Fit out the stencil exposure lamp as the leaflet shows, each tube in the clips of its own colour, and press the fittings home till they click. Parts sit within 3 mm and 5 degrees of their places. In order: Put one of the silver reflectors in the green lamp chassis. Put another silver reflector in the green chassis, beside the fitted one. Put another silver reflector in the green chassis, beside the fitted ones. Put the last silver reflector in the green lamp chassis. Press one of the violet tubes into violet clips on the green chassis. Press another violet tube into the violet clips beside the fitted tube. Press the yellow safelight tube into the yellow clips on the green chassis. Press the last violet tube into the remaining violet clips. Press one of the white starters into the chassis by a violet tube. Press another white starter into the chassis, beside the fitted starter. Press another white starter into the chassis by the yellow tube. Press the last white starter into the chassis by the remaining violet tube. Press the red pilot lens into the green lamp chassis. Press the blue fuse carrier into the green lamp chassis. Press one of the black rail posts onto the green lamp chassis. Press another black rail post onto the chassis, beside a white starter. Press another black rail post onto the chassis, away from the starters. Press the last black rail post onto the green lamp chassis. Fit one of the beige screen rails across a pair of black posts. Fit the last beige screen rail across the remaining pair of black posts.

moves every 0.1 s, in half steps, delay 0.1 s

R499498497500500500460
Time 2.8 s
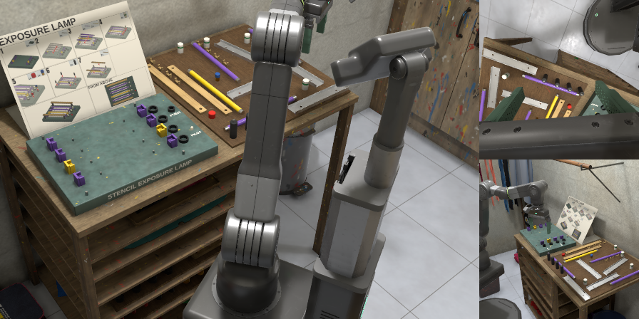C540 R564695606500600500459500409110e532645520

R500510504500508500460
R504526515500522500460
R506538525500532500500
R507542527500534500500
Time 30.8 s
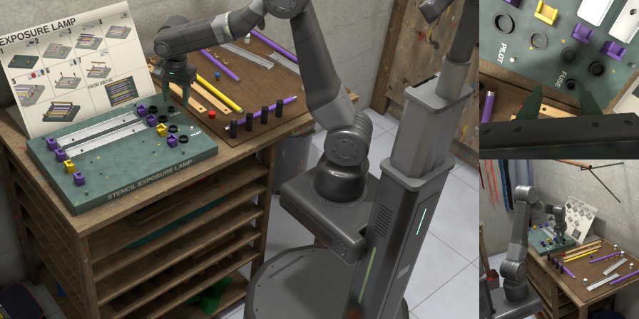C540 R477759623499600500406499533051e545647585

R587504564500474500500
R587506564502474499500
R587506564502472499500
R585506565502472499500
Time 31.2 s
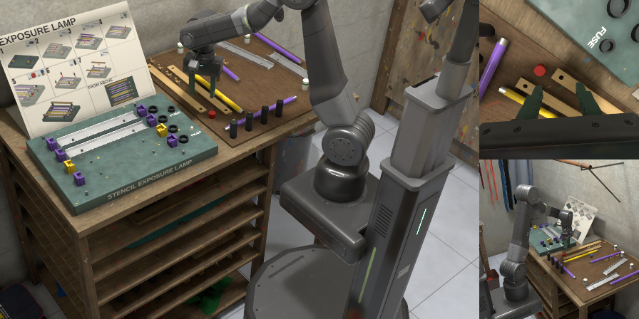C540 R496760637499600500401499513051e553645590

R585504565502472499500
R587506564502472499500
R587506564500474500500
R585506565500474500500
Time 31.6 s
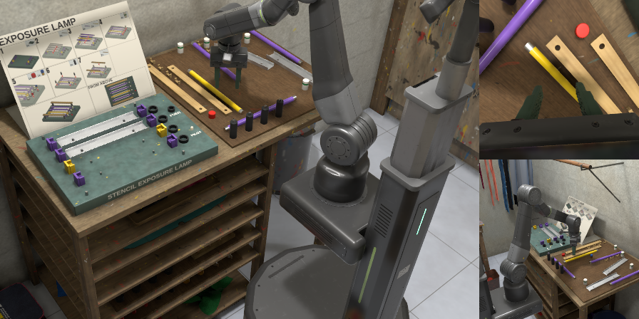C540 R517762653499600499401499490051e560644596

R585506565502472499500
R585506565502472499500
R585506565502472499500
R585506565502472499500
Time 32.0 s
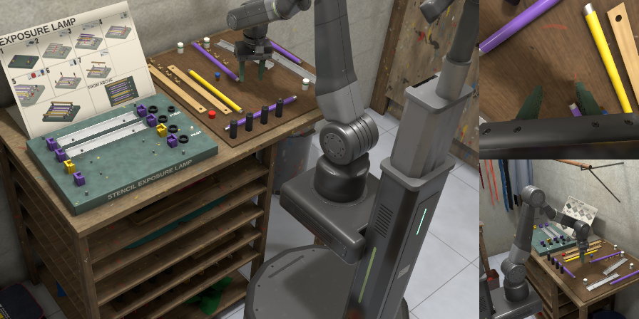C540 R536763668499600499405499469051e565645603

R585506565502472499500
R585506565501474497500
R584506564501474497500
R584506564502472499500
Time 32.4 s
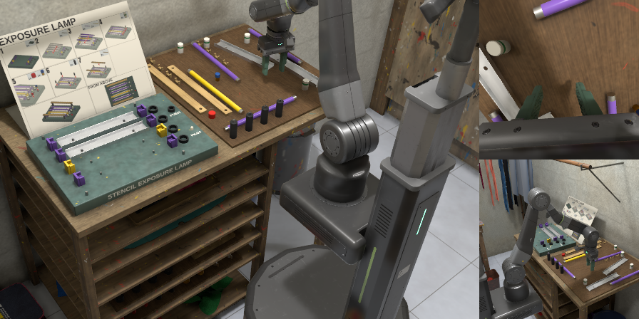C540 R552765680499600499412499452051e570647613

R583506562502472499500
R573506554502476499500
R557504541500482500500
R532500522500490500500
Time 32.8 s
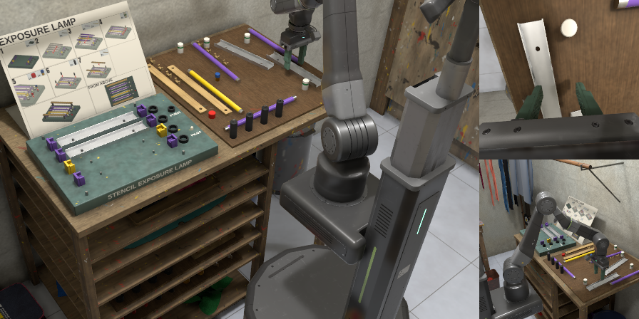C540 R569766693499600499423499436051e576651622

hold
hold
hold
hold
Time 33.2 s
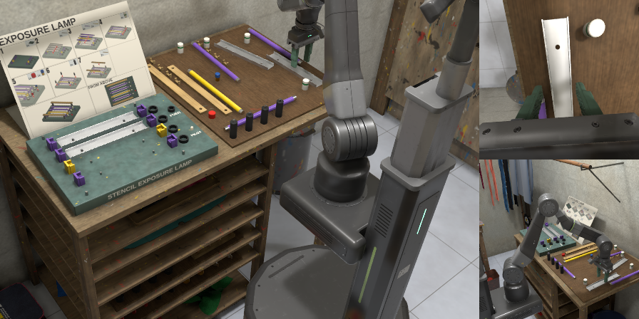C540 R571766695499600499425499434051e576651622

hold
hold
R497498495
hold
hold
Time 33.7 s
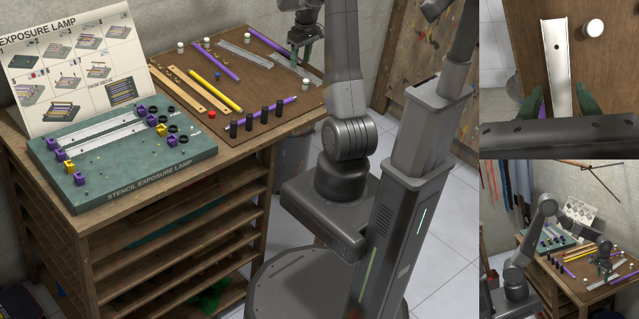C540 R571766695499600499425499434051e576651622

hold
R496518501502500499500
R492536503
R494540502
R500530500
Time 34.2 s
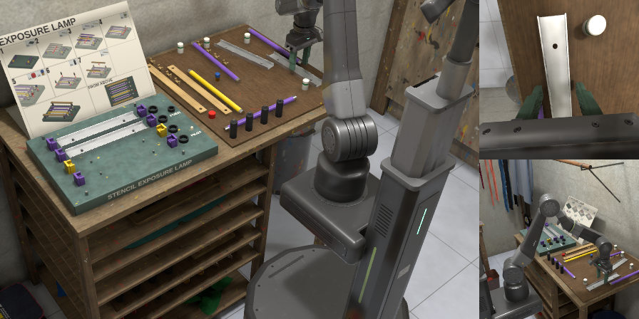C540 R570772695500600500425500434051e574653626

R502516499
R501504497
hold
R499498498500500500460
